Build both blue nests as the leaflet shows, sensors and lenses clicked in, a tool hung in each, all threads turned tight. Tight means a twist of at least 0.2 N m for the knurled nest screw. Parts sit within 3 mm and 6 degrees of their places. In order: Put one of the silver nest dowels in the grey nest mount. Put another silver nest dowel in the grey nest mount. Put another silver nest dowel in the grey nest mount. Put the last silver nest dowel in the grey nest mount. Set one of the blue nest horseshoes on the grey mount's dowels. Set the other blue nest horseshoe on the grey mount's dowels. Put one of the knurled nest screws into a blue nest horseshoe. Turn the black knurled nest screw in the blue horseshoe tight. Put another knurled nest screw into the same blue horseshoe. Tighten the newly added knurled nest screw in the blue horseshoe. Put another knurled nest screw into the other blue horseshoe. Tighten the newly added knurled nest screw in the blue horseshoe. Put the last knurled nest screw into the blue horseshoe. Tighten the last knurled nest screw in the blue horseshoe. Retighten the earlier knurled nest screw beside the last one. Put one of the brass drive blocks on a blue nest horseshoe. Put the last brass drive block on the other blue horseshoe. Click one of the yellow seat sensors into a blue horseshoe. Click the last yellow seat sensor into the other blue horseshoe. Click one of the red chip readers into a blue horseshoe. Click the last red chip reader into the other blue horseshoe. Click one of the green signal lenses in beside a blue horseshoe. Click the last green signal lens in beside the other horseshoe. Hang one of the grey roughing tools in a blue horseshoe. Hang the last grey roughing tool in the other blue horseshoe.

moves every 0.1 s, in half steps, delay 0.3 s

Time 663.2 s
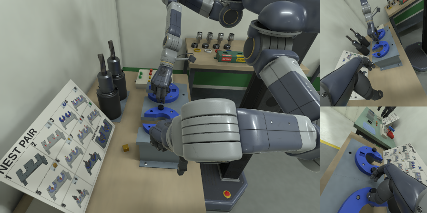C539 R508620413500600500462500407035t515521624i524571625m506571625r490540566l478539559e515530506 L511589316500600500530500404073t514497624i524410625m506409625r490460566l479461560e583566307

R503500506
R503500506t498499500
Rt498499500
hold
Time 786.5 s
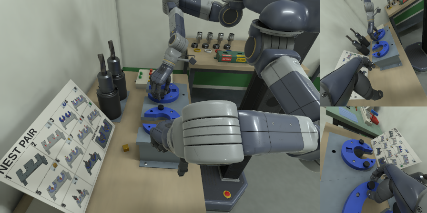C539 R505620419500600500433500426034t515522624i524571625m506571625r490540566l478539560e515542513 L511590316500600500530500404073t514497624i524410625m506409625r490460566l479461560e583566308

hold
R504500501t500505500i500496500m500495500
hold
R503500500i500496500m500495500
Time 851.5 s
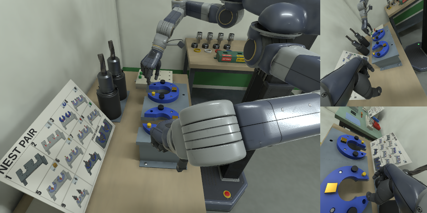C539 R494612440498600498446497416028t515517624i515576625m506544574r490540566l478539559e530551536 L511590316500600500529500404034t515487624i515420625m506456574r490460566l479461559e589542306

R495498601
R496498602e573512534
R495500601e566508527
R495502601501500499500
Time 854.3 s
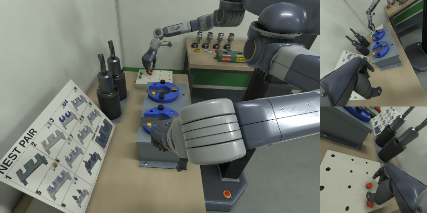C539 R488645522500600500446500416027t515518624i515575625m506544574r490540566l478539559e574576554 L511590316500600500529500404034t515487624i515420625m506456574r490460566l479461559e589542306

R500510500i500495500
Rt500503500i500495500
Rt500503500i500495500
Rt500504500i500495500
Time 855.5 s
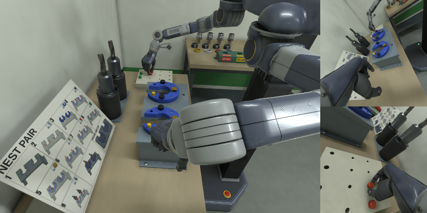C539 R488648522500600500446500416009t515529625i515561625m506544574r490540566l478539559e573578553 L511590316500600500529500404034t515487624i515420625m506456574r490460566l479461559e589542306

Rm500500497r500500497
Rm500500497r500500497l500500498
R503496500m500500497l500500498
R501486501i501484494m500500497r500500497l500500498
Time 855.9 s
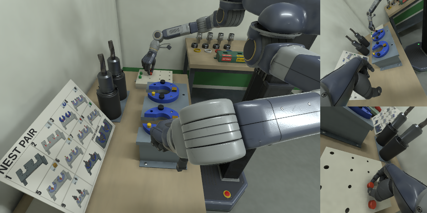C539 R487648521500600500446500416007t515530624i517559626m506544571r490540563l479540556e573578553 L511590316500600500529500404034t515487624i515420625m506456574r490460566l479461559e589542306

R501472501e499482507
R503446500m500500497r500501497l500501498e502468513
R501422499e502458516
R500408492500498500500e499452516
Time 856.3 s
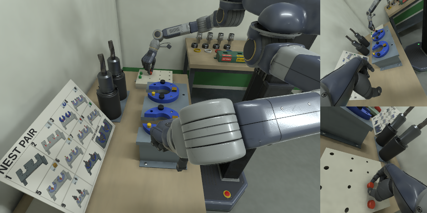C539 R487645522500600500446500416007t515529624i516559626m506544567r490540560l479541554e573576554 L511590316500600500529500404034t515487624i515420625m506456574r490460566l479461559e589542306

R495402482500496500500t502515495i503485494m500501497r500501498l500501498e490450513
R492404468499496499500e480450509
R488412452499496499500e473452505
R482428435500496500500r499501499e462460499
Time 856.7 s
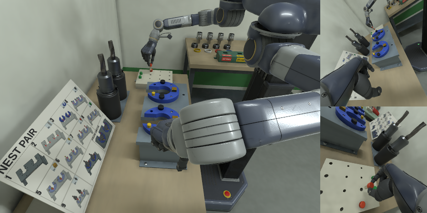C539 R487626520499600500447500415007t515529624i516559625m506544565r490541558l478542552e573565557 L511590317500600500529500404034t515487624i515420625m506456574r490460566l479461559e589542306

R479442421500496500500e449468492
R474460411500496500500e445474488
R473476407499496501500e437482481
R474488403e435488476
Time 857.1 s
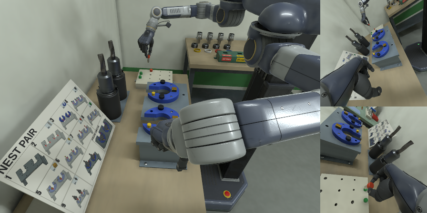C539 R483609506500600500450500413008t515529624i517558625m506545563r490542556l478542551e565556557 L511590316500600500529500404034t515487624i515420625m506456574r490460566l479461559e589542306

R476496401500498500500e432490470
R480498400500496500500e429486465
R484498401499496501500e436490463
R491500400499496501500e437488459
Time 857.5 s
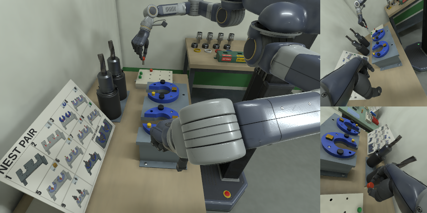C539 R477606484501600500452500412008t515529624i517558625m506545563r490542556l478542551e550552552 L511590316500600500529500404034t515487624i515420625m506456574r490460566l479461559e589542306

R497500400
R505498399500498500500
R512496401499496501500e445488450
R521500401e450486449
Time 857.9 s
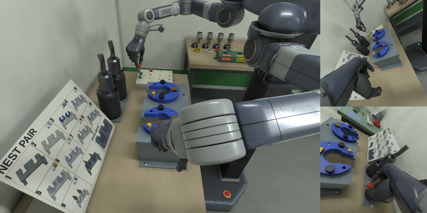C539 R474607464500600500455500411008t515529624i517558625m506545563r490542556l478542551e539550545 L511590316500600500529500404034t515487624i515420625m506456574r490460566l479461559e589542306

R525498402499498501500e452482443
R532498403500496500500t503516496r500501500e455480440
R535498406
R538498406499498501500
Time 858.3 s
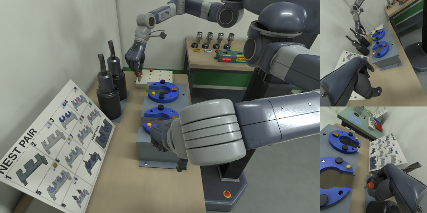C539 R478606438500600500457500410008t515529624i517558625m506545563r490542556l478542551e525546530 L511590316500600500529500404034t515487624i515420625m506456574r490460566l479461559e589542306

R538500406499496501500e465486430
R538498406
R537498407500498500500
R535500415499498501500
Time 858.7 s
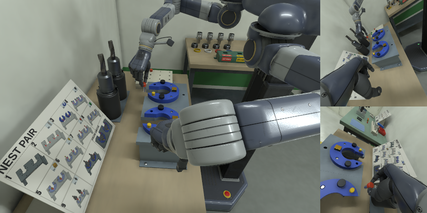C539 R486606417500600500459500409008t516529624i517558625m506545563r490543556l478542551e516542515 L511590316500600500529500404034t515487624i515420625m506456574r490460566l479461559e589542306

R533504426499498501500e483498434
R520512456e491502458
R510518484499498501500e495510479
R503514500
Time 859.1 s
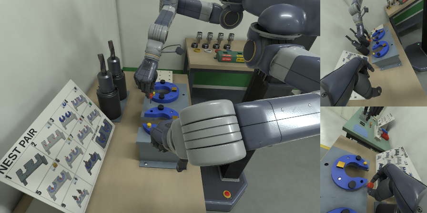C539 R493607397500600500461500408008t516529624i517559625m506545563r490543556l478542551e511541499 L511590316500600500529500404034t515487624i515420625m506456574r490460566l479461559e589542306

hold
R503500503
hold
hold
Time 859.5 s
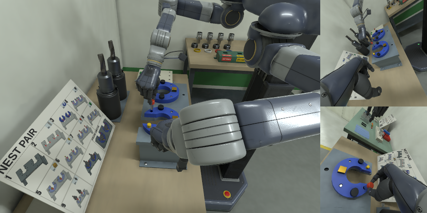C539 R494610395500600500461500408008t516529624i517559625m506545563r490543556l478542551e511543496 L511590316500600500529500404034t515487624i515420625m506456574r490460566l479461559e589542306

hold
hold
R499502501501500499500t503516495i501486495
R497506500504500499500
R499510499504500499500
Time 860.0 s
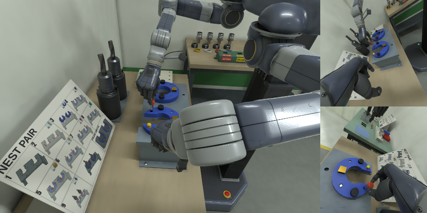C539 R494610395500600500462500408008t516529624i517559625m506545563r490543556l478542551e511543496 L511590316500600500529500404034t515487624i515420625m506456574r490460566l479461559e589542306

R500510500
R501508501
R503508503
R503510503
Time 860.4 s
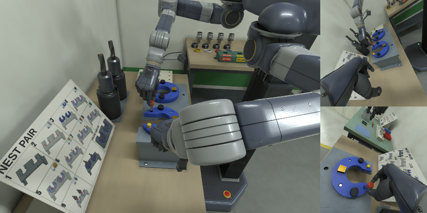C539 R493612395501600502462502408008t517530624i516559625m506545563r490543556l478542551e510544495 L511590316500600500529500404034t515487624i515420625m506456574r490460566l479461559e589542306

R503512503
Rt500515496
hold
hold
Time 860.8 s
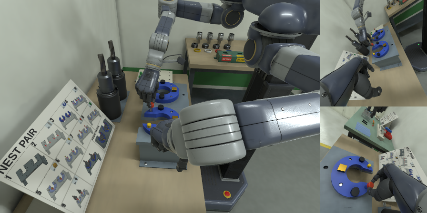C539 R493614395501600502462502408008t517530624i516559625m506545563r490543556l478542551e510545494 L511590316500600500529500404034t515487624i515420625m506456574r490460566l479461559e589542306

hold
R501508501t502525491i504476490m500500501l501499501
R501518501t504536483i507465481
R503524503i507464480e498512493
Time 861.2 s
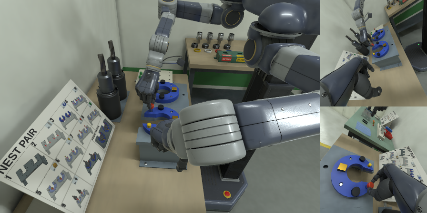C539 R493615395501600502462502408008t516530624i516559625m506545563r490543556l478542551e510545494 L511590316500600500529500404034t515487624i515420625m506456574r490460566l479461559e589542306

R503524503t505537482i505463479e500510494
R503520503m500500499e500510497
R504516501l500500499e500510497
R504518501e500510497
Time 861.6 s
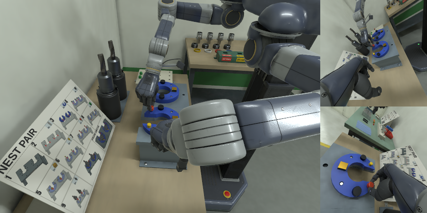C539 R493618395501600502462502408006t515531624i517559626m506545563r490543556l478541551e510547494 L511590316500600500529500404034t515487624i515420625m506456574r490460566l479461559e589542306

R501522501e500510497
hold
hold
R503512503
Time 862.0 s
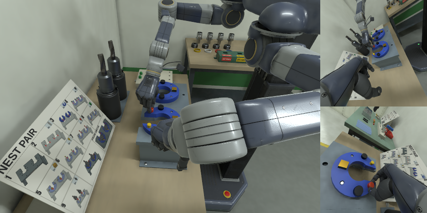C539 R493621395500600501461501408006t515531624i516558625m506545563r490543556l478541551e510548493 L511589317500600500529500404034t515487624i515420625m506456574r490460566l479461559e589542306

R503504503
R503496503
R503490503
R504490501
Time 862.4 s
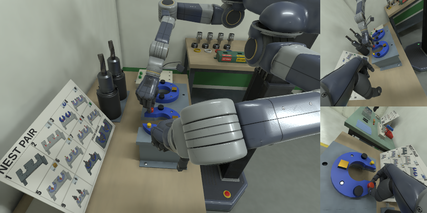C539 R493620395501600502461502408006t515530624i516558625m506545562r490543556l478541551e510548493 L511590316500600500529500404034t515487624i515420625m506456574r490460566l479461559e589542306

hold
hold
Rt505537482i508463478
hold
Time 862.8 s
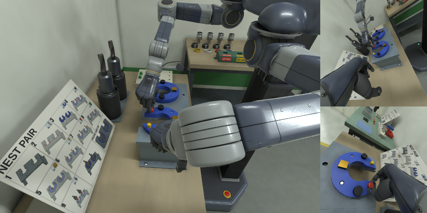C539 R493620395501600502462503408007t515530624i516558625m506545562r490543556l478541551e510548494 L511590316500600500529500404034t515487624i515420625m506456574r490460566l479461559e589542306

hold
Rt503520494i504480492
Rt501500500i501500500
Rt500499500i499501500
Rt499498499i497502499
Rt500497499i499503499
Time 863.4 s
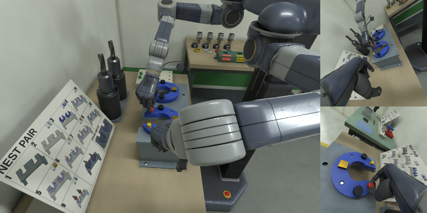C539 R493620395501600502461502408008t516529624i519559626m506545562r490543556l478541551e510548494 L511590316500600500529500404034t515487624i515420625m506456574r490460566l479461559e589542306

Rt500493500i499509500m500500502r500499502l500499501
Rt500488500i499516500m500497504r500500504l501498505
Rt500491501m500499507r500499505l500499504
Rm500500506r500497505l500499503
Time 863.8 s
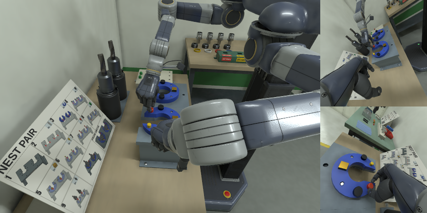C539 R494619394501600502462502408012t515527623i516561625m506545563r490543556l478541551e510547494 L511590316500600500529500404034t515487624i515420625m506456574r490460566l479461559e589542306

Rt500499500m500500506r500497504l500499504
Rm500500505r500498503l501499504
Rr500500502l501500504
Rr500500502
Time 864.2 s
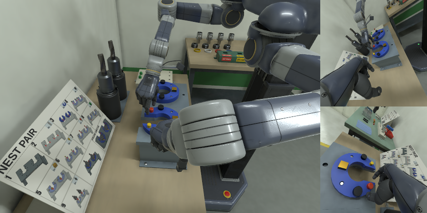C539 R493619395501600502462502408029t515517624i515576625m506544570r490540563l478539556e510547494 L511590316500600500529500404034t515487624i515420625m506456574r490460566l479461559e589542306

hold
R503492503r500501501
R503480503
R500468517
R499462541e508474541
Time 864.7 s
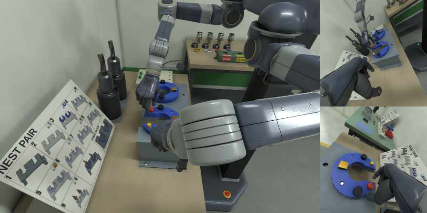C539 R493619395501600502462502408028t515517624i515576625m506543574r490540565l479539559e510547494 L511590316500600500529500404034t515487624i515420625m506456574r490460566l479461559e589542306

R500470569e514480563
R502486593e523492583
R500496606e531500591
R499500608e538502590
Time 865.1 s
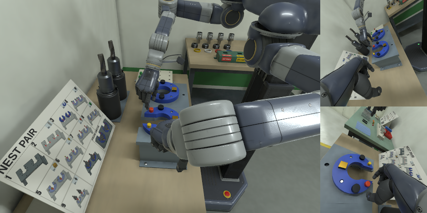C539 R493612400501600502462502408028t515517624i515577625m506543574r490541566l479539560e512543503 L511590316500600500529500404034t515487624i515420625m506456574r490460566l479461559e589542306

R499500605e545504588
R499500605e554508588
R500500606500500500500e561510584
R500498606e565514577
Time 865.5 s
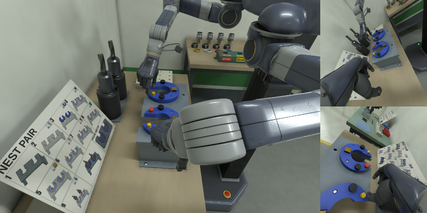C539 R492611423501600502461502408028t515517624i515577625m506543574r490541566l479539560e521543524 L511590316500600500529500404034t515487624i515420625m506456574r490460566l479461559e589542306

R499498605e568516568
R500502606e570520562
R499500608500500500500e572518555
R498500606e572514547
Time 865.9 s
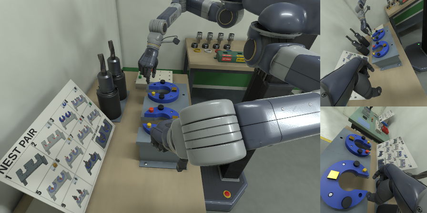C539 R492611447500600501461501408028t515517624i515577625m506543574r490541566l479539560e535546541 L511590316500600500529500404034t515487624i515420625m506456574r490460566l479461559e589542306

R498500606e570520537
R498498606e564520529 Le497498500
R500500606e558516523
R500502606e553520517
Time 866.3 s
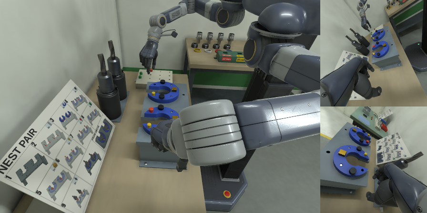C539 R491612470500600501461501408028t515517624i515577625m506543574r490541566l479539560e552550553 L511590316500600500529500404034t515487624i515420625m506456574r490460566l479461559e589542306

R499498605500500500500e550510515
R499500605e538510509
R499504605e533512506
R499514605500500500500e524512504
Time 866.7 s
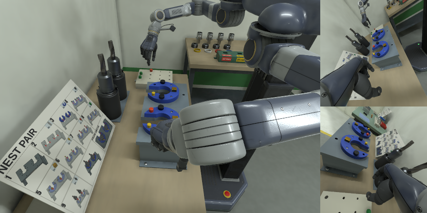C539 R490611491500600501461501408028t515517624i515577625m506543574r490541566l479539560e562553556 L511590316500600500529500404034t515487624i515420625m506456574r490460566l479461559e589542306

R499528599e516518501
R499546591e506528497
R500564578500500500500e497536494
R501582559e490544490
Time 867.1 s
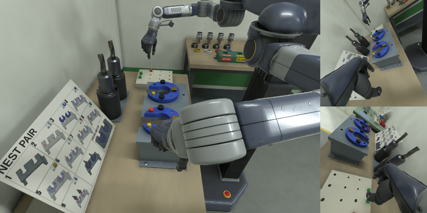C539 R489614517500600500461500408028t515517624i515577625m506543574r490541566l479539560e571557558 L511590316500600500529500404034t515487624i515420625m506456574r490460566l479461559e589542306

R501590540e487546488
R499588521e486544486
R502572507e487536488
R503548503
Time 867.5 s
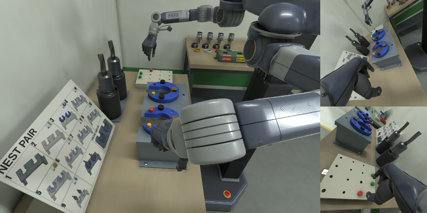C539 R489630532500600499461500408028t515517624i515577625m506543574r490541566l479539560e570566556 L511590317500600500529500404034t515487624i515420625m506456574r490460566l479461559e589542306

R501526501
hold
R501500499
hold
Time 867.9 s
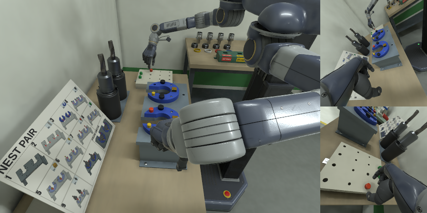C539 R489644534500600500461500408028t515517624i515577625m506543574r490541566l479539560e569573554 L511590316500600500529500404034t515487624i515420625m506456574r490460566l479461559e589542306

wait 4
R503506500t500504500i500496500
R501514499
R499516499t500504500i500496500
R500514500t500503500i500496500
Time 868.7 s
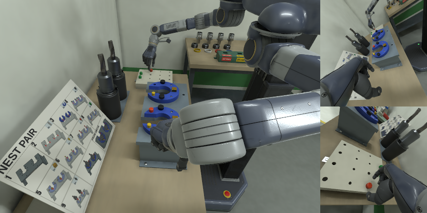C539 R489644534500600500461500408028t515517624i515577625m506543574r490541566l479539560e569573554 L511590316500600500529500404034t515487624i515420625m506456574r490460566l479461559e589542306

R501508501t500503500i500496500
Rt500503500i500496500
Rt500503500i500496500
Rt500503500i500496500
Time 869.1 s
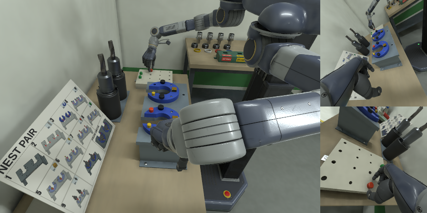C539 R488648534500600500461500408021t515522624i515571625m506543574r490541566l479539560e568575553 L511590316500600500529500404034t515487624i515420625m506456574r490460566l479461559e589542306

Rt500503500i500496500
Rt500503500i500496500
Rt500503500i500496500
Rt500503500i500496500
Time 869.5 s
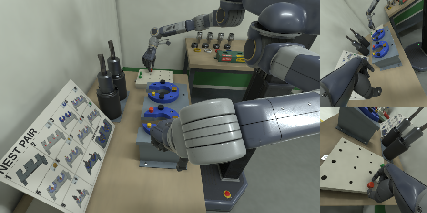C539 R488648534500600500461500408015t515525624i515567625m506543574r490541566l479539560e568575553 L511590316500600500529500404034t515487624i515420625m506456574r490460566l479461559e589542306

Rt500503500i500495500
Rt500504500i500495500
Rt500501500i500500499
Rt500505499i501494498
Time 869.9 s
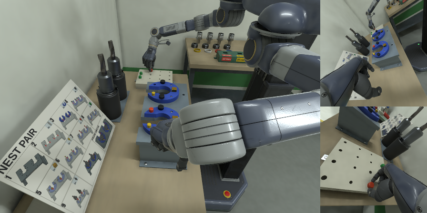C539 R488648534500600500461500408010t515528624i516562626m506543574r490541566l479539560e568575553 L511590316500600500529500404034t515487624i515420625m506456574r490460566l479461559e589542306

Rt501511497i502488496m500500497r500500497l500500497
Rt501515495i502484495l501500497
Rm500500497r500500497
R503488500t501515496i503485495m500500497r500500497l501501498
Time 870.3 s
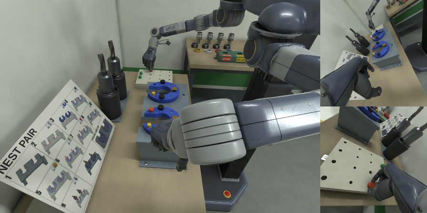C539 R488648534500600500461500408008t515529624i516561625m506543574r490541566l479539560e568575553 L511590316500600500529500404034t515487624i515420625m506456574r490460566l479461559e589542306

R503470500m500500497l501500498
R501444501m500500497r500500497l500500498e502468513
R501420499m500500497r500500497l500500498e503454517
R503406489e507452515
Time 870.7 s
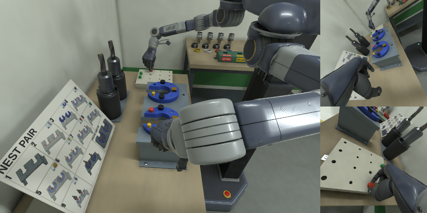C539 R488646534500600500461500408007t515530624i516560625m507544570r490540562l479540556e569574554 L511590316500600500529500404034t515487624i515420625m506456574r490460566l479461559e589542306

R502402480m500500497r500501497l500501498e509450514
R505404466e509454511
R508412449m500500497l500501498e506458508
R509428431e500460506
